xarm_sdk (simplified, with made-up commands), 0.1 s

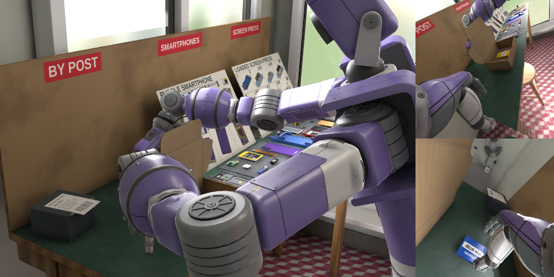R 649 -235 64, 0 0 -100, 43 90 0, 66, tips 15 6 124, 21 87 126, 4 87 125, -12 88 122. L 471 158 120, 0 1 -100, -51 86 0, 58, tips 15 -10 124, 21 -83 125, 4 -83 125, -13 -84 122. Base. Camera 73 961 662, 30 -89 -34, -94 -33 2
right.set_servo_cartesian([649.2, -234.7, 64.5, -180.0, 0.0, 154.3])
right.set_gripper_position(582)
right.move_thumb(15.1, 6.3, 124.5)
right.move_index(21.0, 87.0, 125.7)
right.move_middle(4.1, 87.3, 125.3)
right.move_ring(-12.4, 87.9, 121.7)
left.set_servo_cartesian([471.1, 157.8, 120.2, 179.7, 0.1, -149.6])
left.set_gripper_position(512)
left.move_thumb(15.2, -10.3, 124.2)
left.move_index(21.1, -82.8, 125.5)
left.move_middle(4.0, -83.4, 125.4)
left.move_ring(-12.7, -83.6, 122.1)
base.move(0.0, 0.0, 0.0)

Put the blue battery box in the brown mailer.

right.set_servo_cartesian([641.6, -235.4, 41.5, -180.0, 0.0, 154.2])
right.set_gripper_position(585)
right.move_thumb(14.7, 5.8, 124.1)
right.move_index(21.0, 87.2, 125.7)
right.move_middle(4.1, 87.4, 125.3)
right.move_ring(-12.4, 88.2, 121.7)
left.set_servo_cartesian([471.1, 157.8, 120.3, 179.7, 0.1, -149.6])
left.set_gripper_position(516)
left.move_thumb(15.3, -10.4, 124.3)
left.move_index(21.1, -82.9, 125.5)
left.move_middle(4.0, -83.2, 125.4)
left.move_ring(-12.7, -84.1, 122.1)
